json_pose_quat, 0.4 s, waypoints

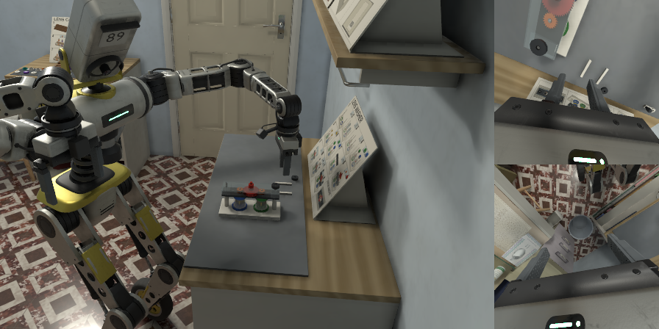R 278 -292 1080, 0 0 -100, 0 100 0, 110. L 494 295 890, 0 0 -100, -60 80 0, 41. Base. Camera 922 -746 1539, -41 76 -50, 87 49 2
{"right": {"position": [0.278, -0.292, 1.080], "rotation": [0.000, 0.001, 1.000, 0.000], "gripper": 0.110}, "left": {"position": [0.494, 0.295, 0.890], "rotation": [0.001, -0.315, 0.949, -0.001], "gripper": 0.041}, "base": [0.000, 0.000, 0.000]}

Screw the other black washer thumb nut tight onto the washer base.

{"left": {"position": [0.489, 0.349, 0.868], "rotation": [0.001, -0.618, 0.786, 0.000]}}
